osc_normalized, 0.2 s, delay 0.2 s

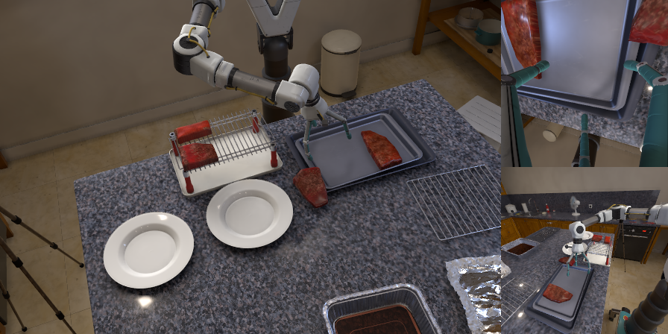R 521 65 64, -8 28 -96, -33 -91 -24, 151, tips 0 -80 199, 73 46 198, -69 40 199. Base. Camera 1710 -299 1258, -68 6 -73, 16 98 -7

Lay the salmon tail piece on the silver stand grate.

[0.036, -0.077, -0.062, -0.001, 0.008, -0.031, -0.68, 0.000, 0.000, 0.000, 0.000, 0.000, 0.000, 0.000, 0.000, 0.000, 0.000, 0.000, 0.000]
